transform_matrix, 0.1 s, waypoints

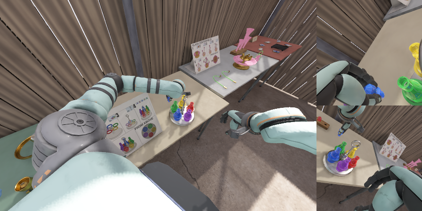R 412 -38 283, 0 0 -100, 86 51 0, 38, tips 12 14 105, 20 65 106, 6 64 105. L 511 293 167, 1 4 -100, -63 -77 -3, 12, tips 13 -26 105, 20 -49 105, 5 -51 106. Base. Head 37 47. Camera 81 48 677, 51 40 -76, 59 -80 -3
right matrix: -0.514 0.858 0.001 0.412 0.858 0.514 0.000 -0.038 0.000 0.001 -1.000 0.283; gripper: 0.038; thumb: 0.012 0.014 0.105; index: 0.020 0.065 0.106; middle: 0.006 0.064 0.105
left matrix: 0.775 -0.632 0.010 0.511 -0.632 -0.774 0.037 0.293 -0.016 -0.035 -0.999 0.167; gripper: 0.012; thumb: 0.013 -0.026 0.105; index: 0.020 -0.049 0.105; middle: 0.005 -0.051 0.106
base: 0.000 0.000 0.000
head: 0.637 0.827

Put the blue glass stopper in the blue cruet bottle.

right matrix: -0.503 0.864 0.001 0.412 0.864 0.503 0.001 -0.038 0.000 0.001 -1.000 0.283; thumb: 0.013 0.014 0.105; index: 0.020 0.065 0.105
left matrix: 0.825 -0.565 0.000 0.502 -0.565 -0.824 0.049 0.228 -0.027 -0.040 -0.999 0.167; gripper: 0.000; thumb: 0.014 -0.039 0.101; index: 0.019 -0.044 0.104; middle: 0.005 -0.042 0.102
base: 0.000 0.000 -0.001
head: 0.627 0.824
